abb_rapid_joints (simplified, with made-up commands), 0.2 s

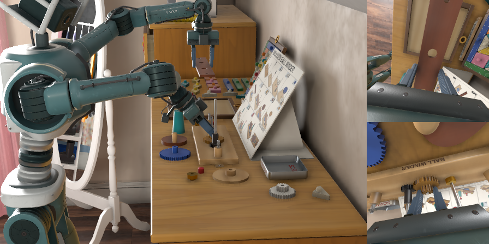R joints 98 0 -106 89 -123 77 -82, 526 78 1077, 65 -2 -76, 0 100 -2, 25. L joints 123 50 -116 64 -72 100 101, 524 417 1231, -1 0 -100, 100 0 -1, 51. Torso joints 500. Base. Camera 333 -1754 1660, 5 96 -28, 100 -6 -1
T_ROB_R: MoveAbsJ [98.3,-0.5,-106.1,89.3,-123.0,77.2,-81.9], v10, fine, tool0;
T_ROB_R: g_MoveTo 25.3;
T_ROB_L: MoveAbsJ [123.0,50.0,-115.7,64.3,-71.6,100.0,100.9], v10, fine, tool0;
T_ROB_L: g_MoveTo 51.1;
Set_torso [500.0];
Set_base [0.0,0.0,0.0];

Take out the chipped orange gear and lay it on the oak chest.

T_ROB_R: MoveAbsJ [99.9,-0.1,-104.8,89.8,-121.3,78.1,-82.9], v40, fine, tool0;
T_ROB_R: g_MoveTo 0.8;
T_ROB_L: MoveAbsJ [123.1,50.1,-115.7,64.4,-71.6,100.0,101.0], v10, fine, tool0;
T_ROB_L: g_MoveTo 41.5;
Set_base [-0.1,0.2,0.0];
